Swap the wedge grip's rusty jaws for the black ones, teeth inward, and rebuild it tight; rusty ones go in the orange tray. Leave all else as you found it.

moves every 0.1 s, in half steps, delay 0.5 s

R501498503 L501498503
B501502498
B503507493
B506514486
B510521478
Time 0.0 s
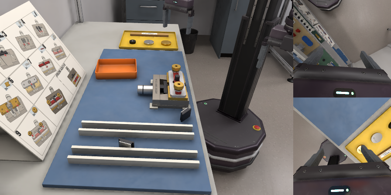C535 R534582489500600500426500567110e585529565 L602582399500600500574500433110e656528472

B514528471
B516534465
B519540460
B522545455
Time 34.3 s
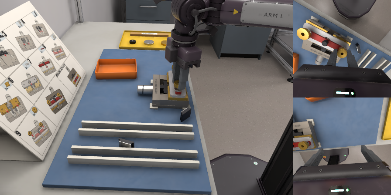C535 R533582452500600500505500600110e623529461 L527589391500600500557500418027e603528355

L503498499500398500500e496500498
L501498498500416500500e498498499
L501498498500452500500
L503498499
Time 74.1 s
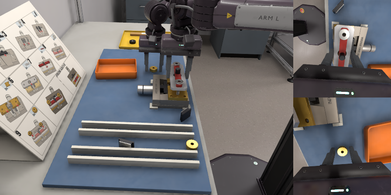C535 R510606444500600500400500505042e596526460 L527587405500600500400500504047e602528354

R519450475 L485512411
R537452448 L484516409
R552454424 L486516409
R559460416500498500500 L486516409
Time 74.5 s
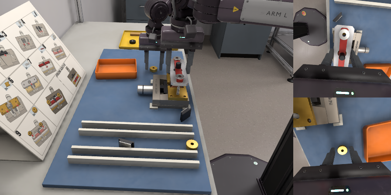C535 R510602443500600500400500505042e597526460 L525583395500600500400500504047e605529354

R558468418 L486516409
R547488435 L484518411
R532508455 L486520416
R518524477 L488526432
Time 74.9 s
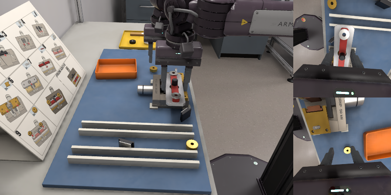C535 R517591432500600500400500505063e604528457 L521586375500600500400500504047e606529350

R508530492 L491532450
R504518500 L497536471
R504504502 L499534487
L502524496
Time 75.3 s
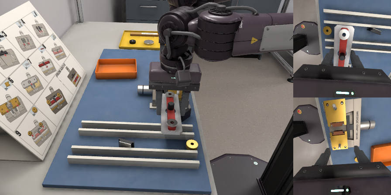C535 R527588418499600500400499505070e609529457 L518591358500600500400500504047e605529348

L503514499
L503506503
hold
hold
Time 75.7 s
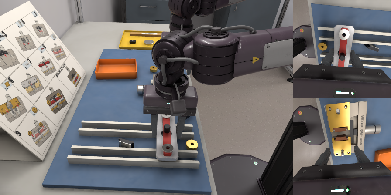C535 R528593416500600500400500505070e609529457 L515600348500600500400500504047e602528341

hold
hold
hold
R501498503
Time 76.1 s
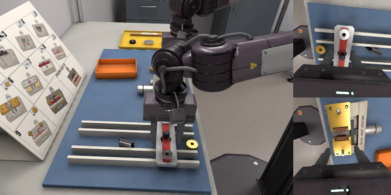C535 R528593416500600500400500504070e609529457 L515602348500600500400500504047e601528340

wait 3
R501516503500498500500
R501530503
R501528503 L502498501
R503520503
R504510502
hold
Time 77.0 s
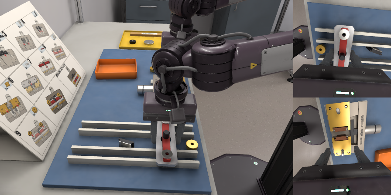C535 R528594416500600500400500504070e609529457 L515602348500600500400500504047e601528340

hold
R502498501500500500460 L502500501500500500515
R501498503500500500460
R501498503500500500460
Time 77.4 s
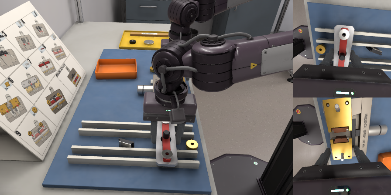C535 R528599416500600500400500504070e608528457 L515602348500600500400500504047e601528340

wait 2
R502500501500500500460
R502500501500500500490
R502500501500500500490
R502500501500500500490
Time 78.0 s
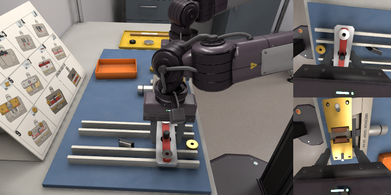C535 R528599417500600500400500504063e608528457 L515602348500600500400500504062e601528340

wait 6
L500498504
hold
hold
hold
R502480501
R502460501 L502494501500500500508
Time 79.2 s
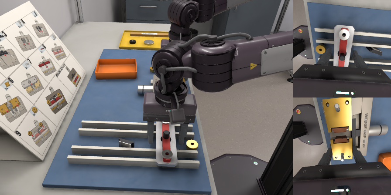C535 R528599416500600500400500504058e607528457 L515602348500600500400500504062e601528340

R502442501 L504480502
R504432502 L505468504
R503438508 L507462514
R501456518 L508462527
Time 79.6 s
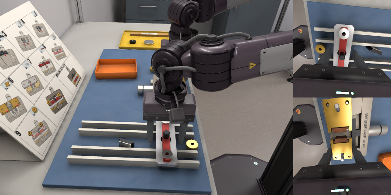C535 R528599417500600500400500504058e608529457 L515602348500600500400500504062e601528340

R502482536 L513468556
R504506556 L520476582
R507532577 L523482599
R507552590 L526484609
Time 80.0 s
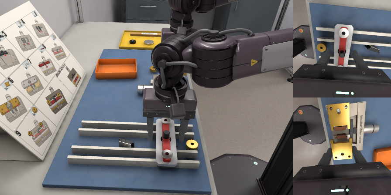C535 R528588416500600500400500504058e609529456 L515599348500600500400500504070e602528342

R505564585 L527488611
R504566567 L526490607
R503562540e501500509 L523496590
R504554517 L516506570
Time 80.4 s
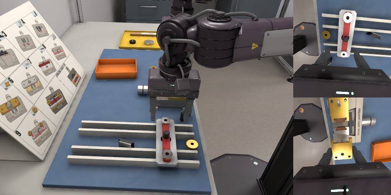C535 R528583424500600500400500504058e613529457 L518592360500600500400500504070e605529346

R504538502 L510516543
R501518498 L507520518
R501506498 L504512506
hold
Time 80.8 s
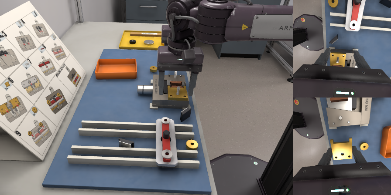C535 R530597442500600500400500504058e617529461 L524589384500600500400500504070e606529349

hold
L503500499
L503502499
L503514497
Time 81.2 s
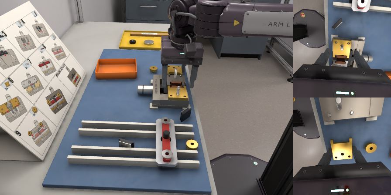C535 R530607444500600500400500504058e616529462 L527593394500600500400500504070e604529350

L504526495
L502528496
L501520498
L503510499
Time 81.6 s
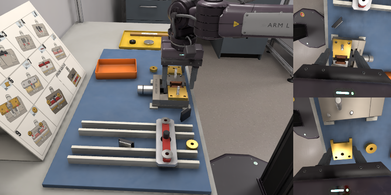C535 R530607444500600500400500504058e616529462 L527593395500600500400500504070e604529350

hold
hold
R503500499500500500512 L503498499500500500460
L503498499500500500460
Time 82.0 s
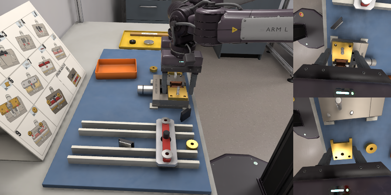C535 R530607444500600500400500504058e616529462 L527599394500600500400500504070e602529348

L502498501499500502460
hold
L501500498500500500460
L501500498501500498490
L503500499500500500490
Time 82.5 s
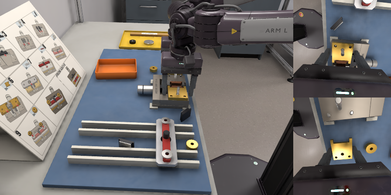C535 R530607444500600500400500504058e616529462 L527599394500600500400500504070e602529348

R500498500 L503500499500500500490
hold
hold
hold
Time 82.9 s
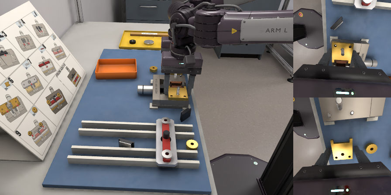C535 R530607444500600500400500504070e616529462 L527599394500600500400500504058e602529348

hold
hold
hold
hold
R503498499
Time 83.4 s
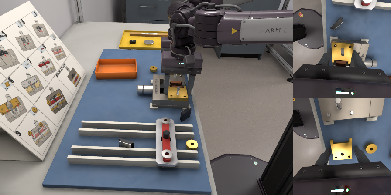C535 R530607444500600500400500504070e616529462 L527599394500600500400500504058e602529348

R503498497
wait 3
L503478499
L503456499
L502442501
R503496499500500500480 L499438497
R502480501 L488452486
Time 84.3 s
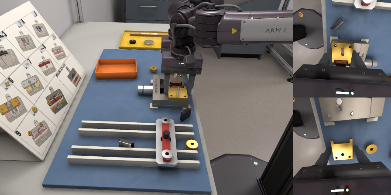C535 R530607444500600500400500504070e616529462 L527599394500600500400500504058e602529348

R501462498 L474472469
R500456480 L453496447
R500456459 L437514428
R499462426 L426524414
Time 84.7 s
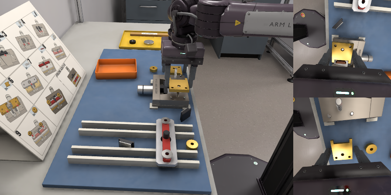C535 R530607444500600500400500504070e616529462 L527590394500600500400500504058e604529350

R498466397 L422528408
R498468382 L425530412
R500472383 L433532422
R501480396 L454536446
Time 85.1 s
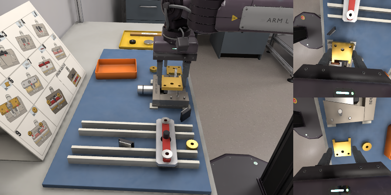C535 R530598440500600500400500504050e617529461 L517587383501600500400501504058e600528352

R501492416 L476536470
R501506446 L494528489
R502516475 L501516498
R502514494 L502506501
